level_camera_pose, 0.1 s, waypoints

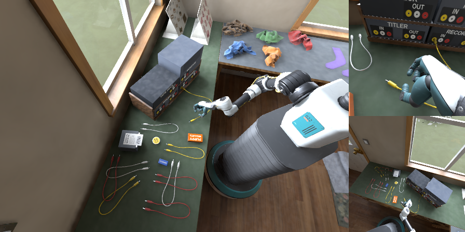R 196 999 566, -39 86 -32, -63 0 77, 11, tips 17 28 106, 18 66 108, 6 44 74, -10 40 66, -22 39 59. Base. Camera 1054, 3 88 48, 100 -3 0
R549750392461586468437500577011t500500500i500500500m500500500r500500500l500500500 B500500500

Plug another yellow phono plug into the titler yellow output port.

R547752389461587469436499577012t500499501i500501500m501500500l501500499
